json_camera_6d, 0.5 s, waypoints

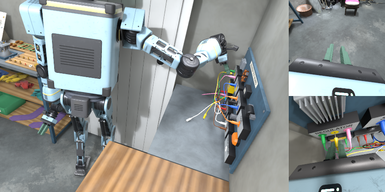R 517 -153 1240, 46 82 35, -32 52 -79, 10. L -720 259 1402, -39 86 -33, -86 -21 47, 22. Base. Camera 1598, 11 -81 -58
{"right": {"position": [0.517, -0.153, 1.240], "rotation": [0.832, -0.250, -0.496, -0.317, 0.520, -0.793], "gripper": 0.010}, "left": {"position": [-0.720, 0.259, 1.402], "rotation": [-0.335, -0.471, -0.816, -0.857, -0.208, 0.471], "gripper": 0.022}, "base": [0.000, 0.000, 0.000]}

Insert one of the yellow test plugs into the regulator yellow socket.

{"right": {"position": [0.524, -0.149, 1.239], "rotation": [0.837, -0.244, -0.490, -0.314, 0.521, -0.794], "gripper": 0.000}, "left": {"position": [-0.721, 0.259, 1.403], "rotation": [-0.338, -0.469, -0.816, -0.856, -0.207, 0.474], "gripper": 0.022}, "base": [0.000, 0.000, 0.000]}
